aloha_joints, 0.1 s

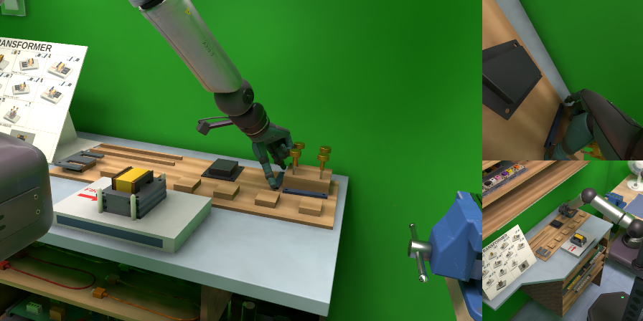R joints -5 72 -25 71 22 -1 -28, 726 -167 26, 3 -46 -89, 100 4 1, 71, tips 15 -12 123, 16 106 124, 6 43 75, -10 40 66, -22 39 59. Torso joints 823. Base. Camera -103 -341 361, 89 29 -34, 33 -94 6
[-0.087, 1.253, -0.429, 1.237, 0.392, -0.018, -0.494, 0.74, 0.015, -0.012, 0.123, 0.016, 0.106, 0.124, 0.006, 0.043, 0.075, -0.010, 0.040, 0.066, -0.022, 0.039, 0.059, 0.823, 0.000, 0.000, 0.000]

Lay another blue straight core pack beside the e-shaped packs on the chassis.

[-0.085, 1.265, -0.427, 1.231, 0.393, -0.024, -0.492, 0.74, 0.015, -0.012, 0.123, 0.015, 0.106, 0.124, 0.006, 0.043, 0.075, -0.010, 0.040, 0.065, -0.021, 0.039, 0.059, 0.823, 0.000, 0.000, 0.000]
